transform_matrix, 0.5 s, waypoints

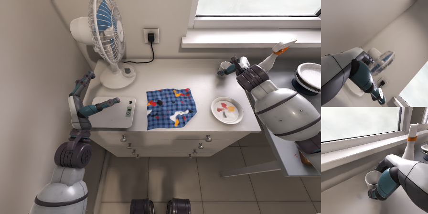R 786 -369 51, 56 31 -77, 62 -77 14, 53, tips 21 21 153, 30 95 154, 6 93 154. L 540 222 182, 74 -67 6, -62 -71 -32, 119, tips 21 13 152, 30 -130 154, 6 -130 154. Camera 220 -1 575, 52 0 -86, 0 -100 0
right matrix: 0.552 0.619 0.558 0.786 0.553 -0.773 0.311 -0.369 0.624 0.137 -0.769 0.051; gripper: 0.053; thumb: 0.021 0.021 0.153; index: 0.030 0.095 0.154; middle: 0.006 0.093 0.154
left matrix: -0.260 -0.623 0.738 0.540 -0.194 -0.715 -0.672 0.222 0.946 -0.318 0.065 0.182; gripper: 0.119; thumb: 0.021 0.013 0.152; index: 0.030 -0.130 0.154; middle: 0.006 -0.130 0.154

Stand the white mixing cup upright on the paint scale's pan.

right matrix: 0.482 0.703 0.523 0.710 0.612 -0.698 0.372 -0.328 0.626 0.140 -0.767 0.103; gripper: 0.038; thumb: 0.022 0.031 0.152; index: 0.030 0.090 0.153; middle: 0.006 0.090 0.154
left matrix: -0.261 -0.622 0.738 0.491 -0.195 -0.715 -0.672 0.270 0.946 -0.319 0.065 0.183
